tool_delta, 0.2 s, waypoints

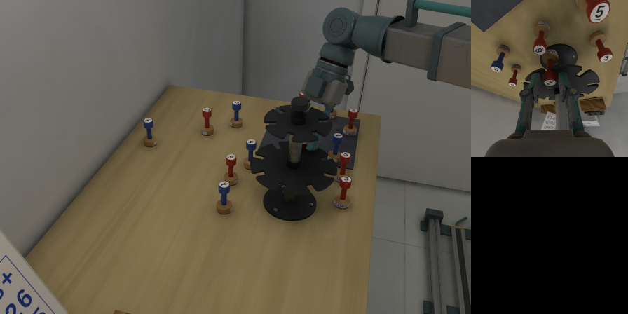R 149 550 834, -30 91 -30, 74 2 -67, 31. Base. Camera 664, 1 58 81, 100 -1 0

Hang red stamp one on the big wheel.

R500500500500500500506
